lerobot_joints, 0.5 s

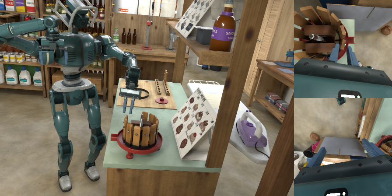R joints 133 53 -100 107 -58 106 -109, 372 -239 409, 0 0 -100, 26 97 0, 110. L joints 87 5 -81 35 -91 68 -17, 695 40 205, 30 -32 -90, -71 -70 1, 24. Torso joints 436. Base. Camera 1654 -564 798, -73 55 -41, 57 82 9
{"right_j1.pos": 132.8, "right_j2.pos": 53.4, "right_j3.pos": -100.0, "right_j4.pos": 107.3, "right_j5.pos": -58.1, "right_j6.pos": 105.9, "right_j7.pos": -108.9, "right_grip.pos": 100, "left_j1.pos": 87.3, "left_j2.pos": 4.8, "left_j3.pos": -80.8, "left_j4.pos": 34.6, "left_j5.pos": -91.1, "left_j6.pos": 67.9, "left_j7.pos": -17.2, "left_grip.pos": 22, "t1.pos": 436.3, "forward.pos": 0.0, "left.pos": 0.0, "turn_left.pos": 0.0}

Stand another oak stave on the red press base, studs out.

{"right_j1.pos": 132.9, "right_j2.pos": 53.4, "right_j3.pos": -100.0, "right_j4.pos": 107.4, "right_j5.pos": -58.0, "right_j6.pos": 105.9, "right_j7.pos": -108.8, "right_grip.pos": 100, "left_j1.pos": 88.6, "left_j2.pos": 29.4, "left_j3.pos": -86.2, "left_j4.pos": 75.3, "left_j5.pos": -100.6, "left_j6.pos": 69.7, "left_j7.pos": 22.0, "left_grip.pos": 22, "t1.pos": 436.3, "forward.pos": 0.0, "left.pos": 0.1, "turn_left.pos": 0.0}
